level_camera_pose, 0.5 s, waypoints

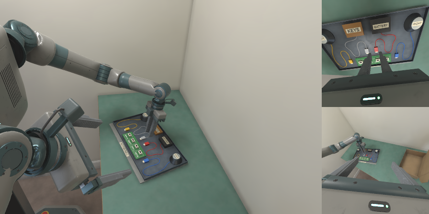R -88 387 345, 39 65 65, 58 38 -72, 128. L 1 832 866, -19 98 -10, 48 0 -88, 29. Base. Camera 929, 5 60 80, 100 -8 0
R478597336539565565558538428128 L500708467481598490548500412029 B500500500

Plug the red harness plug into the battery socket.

L501718466451583473548500412029
